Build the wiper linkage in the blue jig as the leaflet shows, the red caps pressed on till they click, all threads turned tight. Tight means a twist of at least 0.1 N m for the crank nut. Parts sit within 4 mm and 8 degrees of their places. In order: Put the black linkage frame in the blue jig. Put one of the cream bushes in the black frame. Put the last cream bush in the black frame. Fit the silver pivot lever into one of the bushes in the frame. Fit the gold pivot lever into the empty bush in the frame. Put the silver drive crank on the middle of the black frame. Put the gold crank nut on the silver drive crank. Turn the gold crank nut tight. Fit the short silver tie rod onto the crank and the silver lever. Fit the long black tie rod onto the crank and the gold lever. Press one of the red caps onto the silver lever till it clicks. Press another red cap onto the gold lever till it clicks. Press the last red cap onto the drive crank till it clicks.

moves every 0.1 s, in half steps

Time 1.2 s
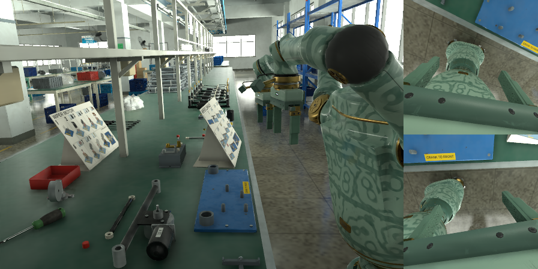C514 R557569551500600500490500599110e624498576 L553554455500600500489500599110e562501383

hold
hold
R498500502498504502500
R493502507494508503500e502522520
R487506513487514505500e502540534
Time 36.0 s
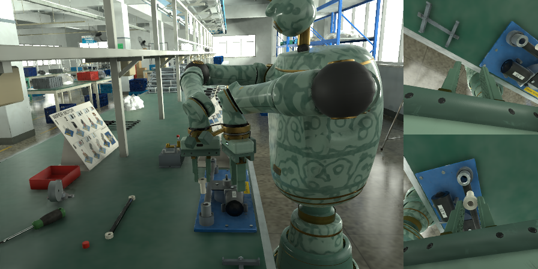C514 R497592468500600502400500508025e495517538 L519581437501600499478502597035e555514376

R507512471
R500502496498502500500
hold
hold
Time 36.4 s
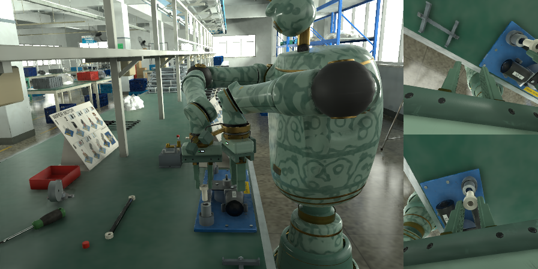C514 R498594465500600501400500509025e496519535 L519581438501600499478502597035e555514376

hold
R502500502
R502504500
R504510498498500500500
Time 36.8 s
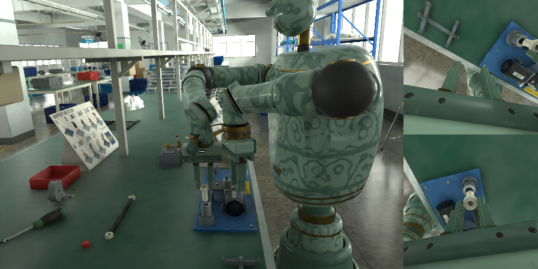C514 R498594465500600501400500509025e496519534 L519581437501600499478501597035e555514376

R504514496496500502500
R504512498
R502512500
R500512500
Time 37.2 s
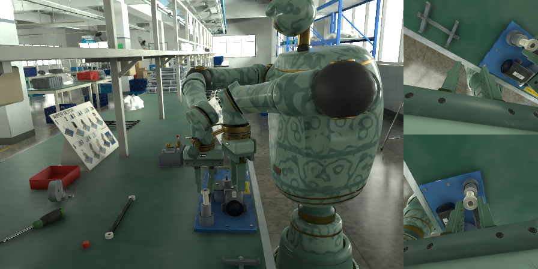C514 R499597464499600499400499509025e496521535 L519581437501600499478501597035e555514376

R500514500
R502516500
R502520500
R502522500500500498500
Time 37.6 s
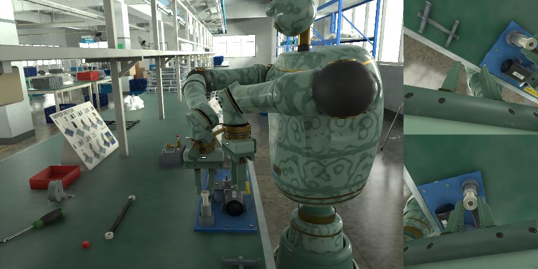C514 R498599464498600499400499509025e496522534 L519581437501600499478501597035e555514376

R502522500
hold
hold
hold
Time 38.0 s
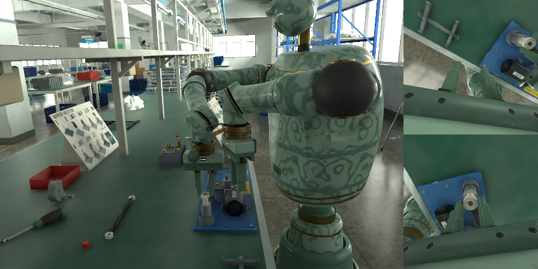C514 R498600464499600499400499509025e496523534 L519581437501600499478501597035e555514376

R502526500
R502536500
R500542502
R500542502
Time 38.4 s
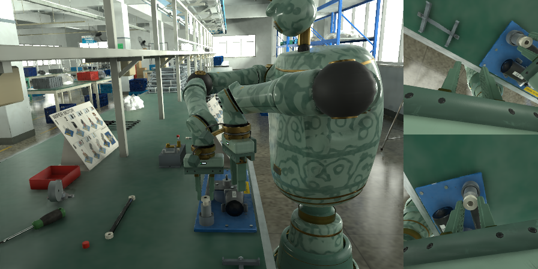C514 R499603464499600499400499509025e496525534 L520581437501600499478501597035e555514376

R500538502
R500532502
R500526502
R500528502
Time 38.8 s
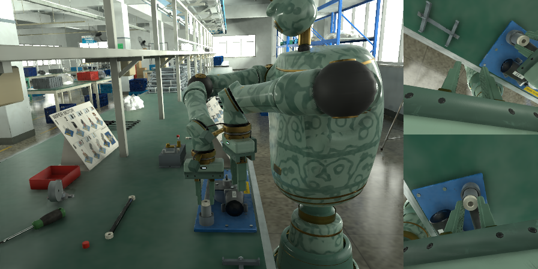C514 R499606464499600498400499509025e497527534 L520581438501600499478501597035e555514376

hold
hold
R500514502
R500504502502500498516
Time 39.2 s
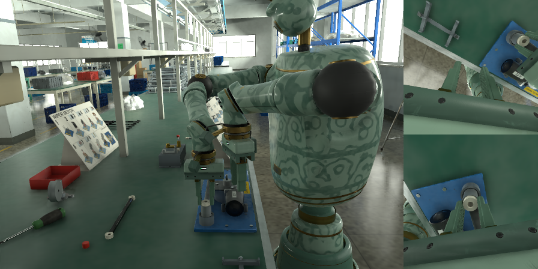C514 R499606464499600499400499508030e497527534 L519581437501600499478501597035e555514376

R500502502
R502498500500500500500
hold
R502492502
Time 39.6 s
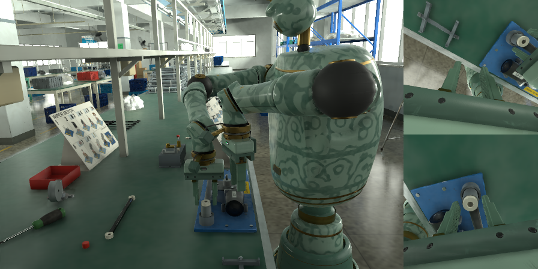C514 R499607464499600499400499508041e497527534 L519581437501600499478501597035e555514376

R503468512
R505444527
R512442564
R516452596
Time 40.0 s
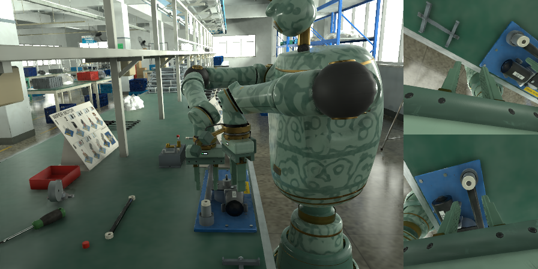C514 R500597473499600499400499509041e494520541 L519581437501600499478501597035e555514376

R518460614
R520462619
R522462619
R522462617
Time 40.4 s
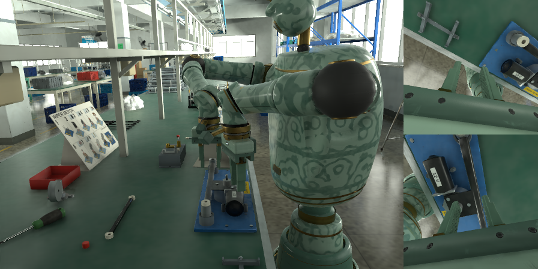C514 R504588498499600498400499509041e491511564 L519581437501600499478501597035e555514376

R522462617
R519466609
R513478570
R507492527
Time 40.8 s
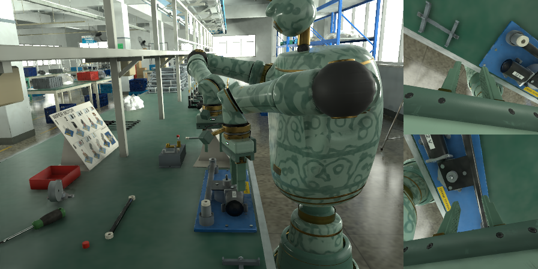C514 R507582516499600498400499509041e496505585 L519581438501600499478501597035e555514376

hold
L500500498
hold
hold
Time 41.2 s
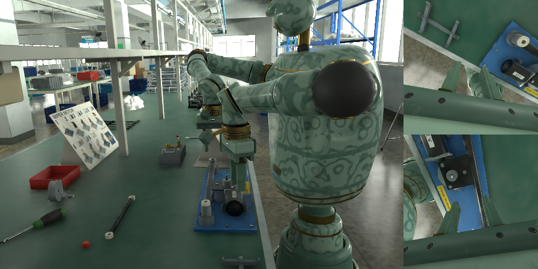C514 R507582516500600499400500509041e496505585 L519581437501600499478501597035e555514376

R500500502
hold
hold
hold
R500500500 B499499496
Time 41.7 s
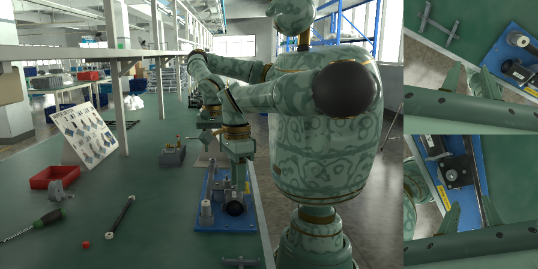C514 R507582516500600499400500509041e496505585 L519581437501600499478501597035e555514376

B498495485
B496490468
B493484453
B491480441
